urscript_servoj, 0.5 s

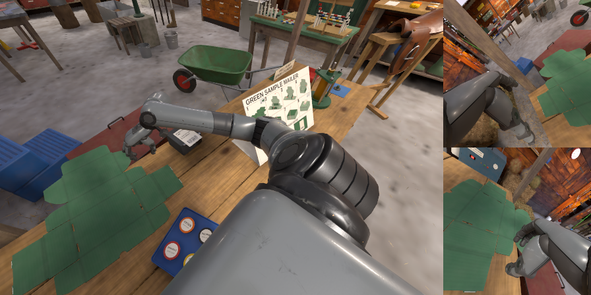R joints 30 47 -32 102 71 -63 -24, 590 -151 114, 3 3 -100, 48 88 4, 50, tips 17 13 124, 27 80 125, 6 80 124, -13 40 67. L joints -48 97 61 137 82 -65 46, 462 329 357, 0 0 -100, -100 0 0, 96, tips 17 13 122, 29 -106 123, 6 -107 125, -18 -107 121. Torso joints 713. Base. Head -48 51. Camera 101 -57 642, 42 -47 -78, -74 -67 0
servoj([0.5314, 0.8230, -0.5552, 1.7768, 1.2466, -1.1080, -0.4245]) # right
rq_move(122) # right
set_thumb([0.017, 0.013, 0.124]) # right
set_index([0.027, 0.080, 0.125]) # right
set_middle([0.006, 0.080, 0.124]) # right
set_ring([-0.013, 0.040, 0.067]) # right
servoj([-0.8450, 1.6968, 1.0700, 2.3895, 1.4304, -1.1344, 0.8094]) # left
rq_move(0) # left
set_thumb([0.017, 0.013, 0.122]) # left
set_index([0.029, -0.106, 0.123]) # left
set_middle([0.006, -0.107, 0.125]) # left
set_ring([-0.018, -0.107, 0.121]) # left
set_torso([0.713])
set_base([0.000, 0.000, 0.0000])
set_head([-0.8397, 0.8905])

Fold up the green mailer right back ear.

servoj([0.6062, 0.6610, -0.6458, 1.5831, 1.2549, -1.0110, -0.6344]) # right
rq_move(121) # right
set_index([0.026, 0.080, 0.125]) # right
servoj([-0.8445, 1.6961, 1.0708, 2.3907, 1.4314, -1.1353, 0.8099]) # left
set_base([0.000, 0.000, 0.0003])
set_head([-0.8392, 0.8888])
